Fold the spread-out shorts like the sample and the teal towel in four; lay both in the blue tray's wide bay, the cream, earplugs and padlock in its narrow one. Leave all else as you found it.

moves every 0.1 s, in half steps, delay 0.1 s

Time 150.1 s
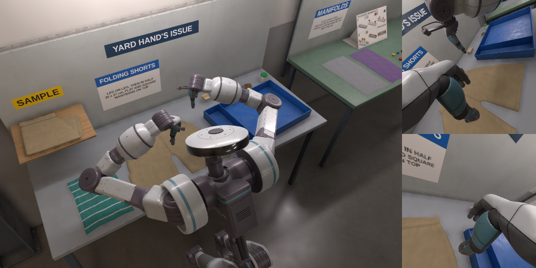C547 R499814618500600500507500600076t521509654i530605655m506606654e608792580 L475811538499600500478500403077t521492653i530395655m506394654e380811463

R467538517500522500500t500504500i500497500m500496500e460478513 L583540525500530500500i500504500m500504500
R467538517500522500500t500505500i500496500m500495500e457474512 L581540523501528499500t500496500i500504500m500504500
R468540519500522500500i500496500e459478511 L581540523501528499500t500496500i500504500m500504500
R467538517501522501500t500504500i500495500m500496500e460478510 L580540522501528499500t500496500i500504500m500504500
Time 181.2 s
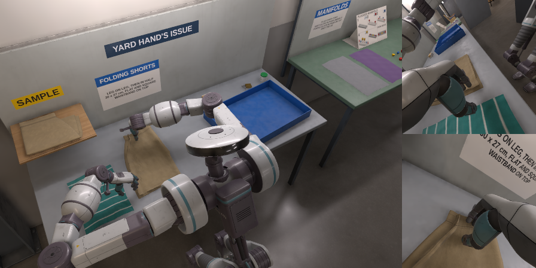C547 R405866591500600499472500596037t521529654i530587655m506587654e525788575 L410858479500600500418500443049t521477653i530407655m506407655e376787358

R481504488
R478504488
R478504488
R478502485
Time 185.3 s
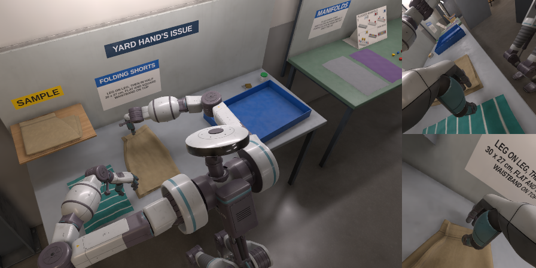C547 R400860598501600500455500589037t521529653i530587655m506587654e526784575 L410858479500600500418500443049t521477653i530407655m506407655e376786358

R509506519499486501500
R508506514501488501500
R505506509
hold
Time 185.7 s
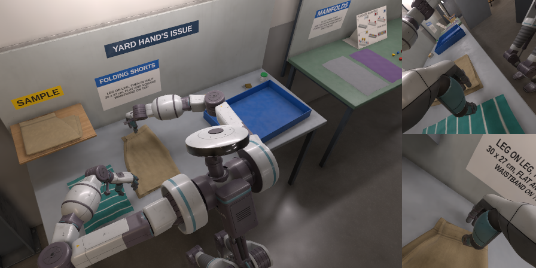C547 R402861602500600500446500584037t521529653i530587655m506587654e530785577 L410858479500600500418500443049t521477653i530407655m506407655e376786358

hold
hold
hold
R499504499497500500500
R499512499m500499500
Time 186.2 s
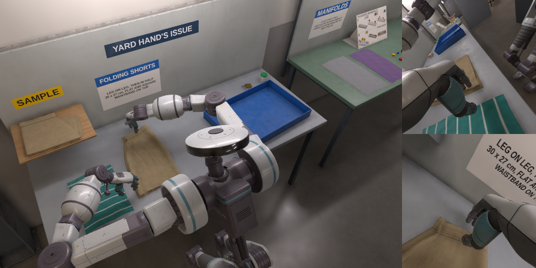C547 R402861603500600501445499583037t521529653i530587655m506587654e531785577 L410858479500600500418500443049t521477653i530407655m506407655e376787358

R497518497499498499500
R499520496499498499500
R499520496497498497500
R500520497i500499500
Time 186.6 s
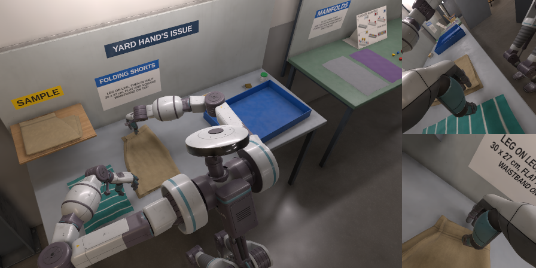C547 R402864602501600499444501583037t521529653i530587655m506586654e530787577 L410858479500600500418500443049t521477653i530407655m506407655e376787358

R499518499497500500500
R499514499497500500500
R499508499
R500504497
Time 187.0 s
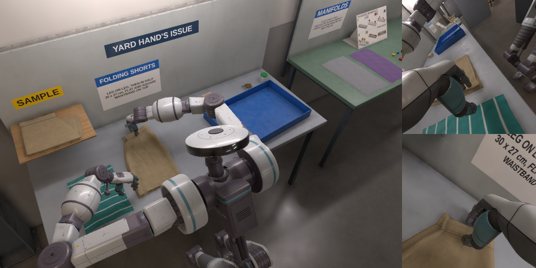C547 R402868602502600497444503583036t521529653i530586655m506586654e529789576 L410858479500600500418500443049t521477653i530407655m506407655e376787358

hold
hold
hold
R500502500
R500504500
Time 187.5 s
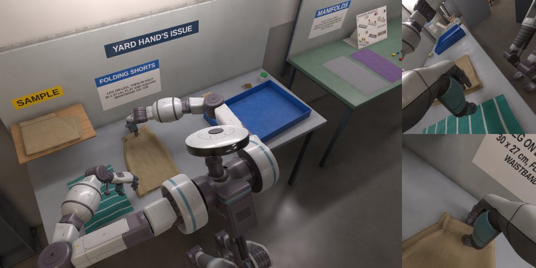C547 R402868601502600497444503583036t521529653i530586655m506586654e529789576 L410858479500600500418500443049t521477653i530407655m506407655e376787358

R500508500
R500508500
R500510500
R500508500
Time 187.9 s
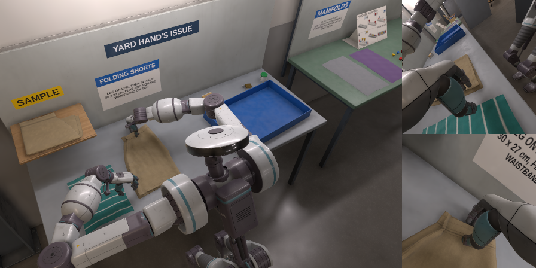C547 R402869601502600497444504583036t521529653i530586655m506586654e529790576 L410858479500600500418500443049t521477653i530407655m506407655e376787358

R500508500
R500508500
hold
R500508500
Rt501500500
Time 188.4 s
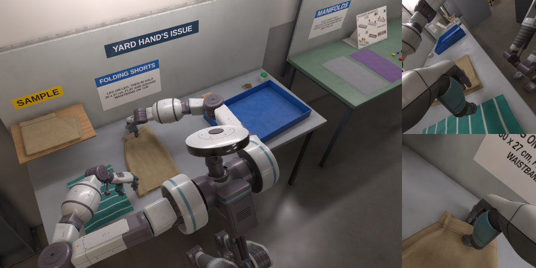C547 R402870601502600497444504583036t521530653i530586655m506586654e528790576 L410858479500600500418500443049t521477653i530407655m506407655e376787358

hold
Rt501502500i500498500
R501510499t501507499i500495499m500498499
R503508497t502515497i500490498m500495499
R503508497t503524494i500485496m500492498
R503508500t504529490i500482494m500490497
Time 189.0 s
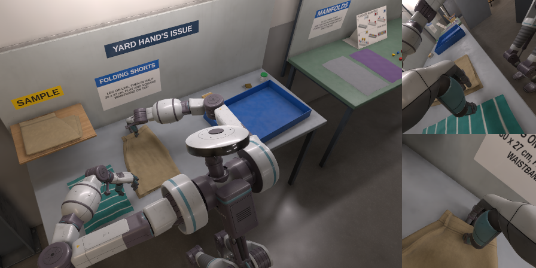C547 R402870600502600496444504583024t521537652i530579654m506583654e529790576 L410858479500600500418500443049t521477653i530407655m506407655e376787358

R503508497t502522492m500491497
R503506497t502514495i500490497m500493498
R503506497t501509497i500492498m500496499
R503506497t501511496i499490497m500495499
